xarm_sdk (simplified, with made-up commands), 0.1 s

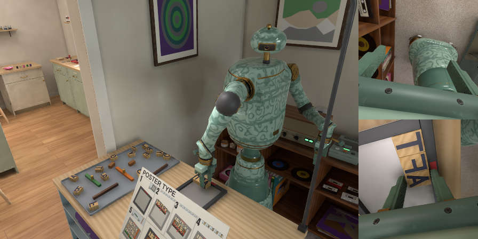R 70 -481 893, 1 1 -100, -6 100 1, 44. L 330 207 839, 0 0 -100, 0 -100 0, 110. Base. Camera 771 -1206 1711, -70 57 -42, 65 76 -4
right.set_servo_cartesian([70.0, -480.5, 893.0, 179.6, 0.3, -176.6])
right.set_gripper_position(340)
left.set_servo_cartesian([330.5, 207.2, 839.1, 180.0, 0.0, 0.0])
left.set_gripper_position(850)
base.move(0.0, 0.0, 0.0)

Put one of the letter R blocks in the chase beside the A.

right.set_servo_cartesian([68.7, -480.9, 907.2, 179.6, 0.3, -176.3])
left.set_servo_cartesian([330.6, 207.3, 839.0, 180.0, 0.0, 0.0])
